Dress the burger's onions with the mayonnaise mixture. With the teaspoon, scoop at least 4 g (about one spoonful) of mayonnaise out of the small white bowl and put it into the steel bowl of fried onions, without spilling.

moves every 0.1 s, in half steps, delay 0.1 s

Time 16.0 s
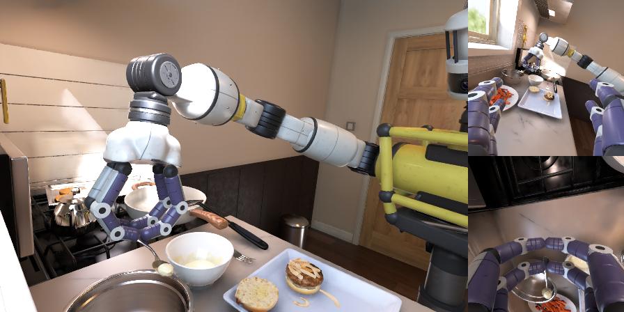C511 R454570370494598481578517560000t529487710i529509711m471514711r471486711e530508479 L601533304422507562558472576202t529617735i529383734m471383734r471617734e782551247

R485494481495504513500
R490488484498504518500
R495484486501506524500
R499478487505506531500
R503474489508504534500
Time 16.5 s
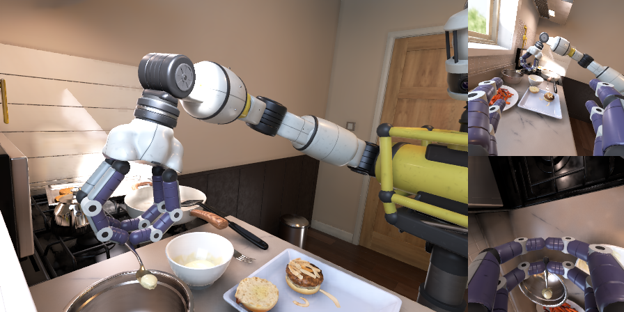C511 R451567365478596481577529557000t529487710i529509711m471514711r471486711e531506479 L601533304422507562558472576202t529617735i529383734m471383734r471617734e782551247

R507474487509504536500e514450509
R509474486512504536500e523448498
R510474487512504533500
R513476488513506531500
R514480489514506529500
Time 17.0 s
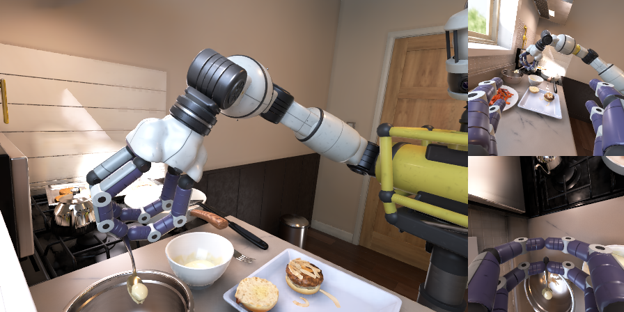C511 R451560362448585492567547557000t529487710i529509711m471514711r471486711e535494481 L601533304422507562558472576202t529617735i529383734m471383734r471617734e782551247

R516484485516504526500
R514484486518506524500
R517488483518506524500
R520488483519506526500
R522488482519506526500
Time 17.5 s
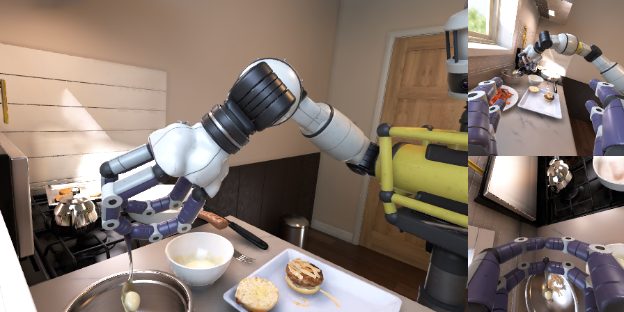C511 R454555360429570506558554561000t529487710i529509711m471514711r471486711e543487470 L601533304422507562558472576202t529617735i529383734m471383734r471617734e782551247

R520490481519508523500
R520494481519508523500
R519496482517506520500
R519498485515504519500
R513498488512504516500
